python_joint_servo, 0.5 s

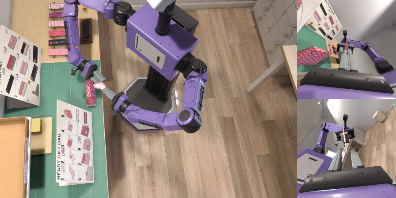R joints 96 75 49 120 30 -58 114, 377 -118 253, 2 100 1, 61 0 -79, 30. L joints 108 32 40 116 86 -52 77, 407 -58 276, 3 -100 2, -61 -1 79, 1. Torso joints 825. Base. Camera 758 391 1638, -32 -17 -93, -65 75 9
right.servo_j([1.671, 1.312, 0.858, 2.090, 0.517, -1.008, 1.992])
right.gripper.move(0.030)
left.servo_j([1.892, 0.563, 0.698, 2.026, 1.498, -0.900, 1.341])
left.gripper.move(0.001)
torso.move(0.825)
base.move(0.000, 0.000, 0.000)

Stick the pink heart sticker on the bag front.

right.servo_j([1.712, 1.403, 0.825, 2.047, 0.471, -1.137, 2.101])
left.gripper.move(0.000)
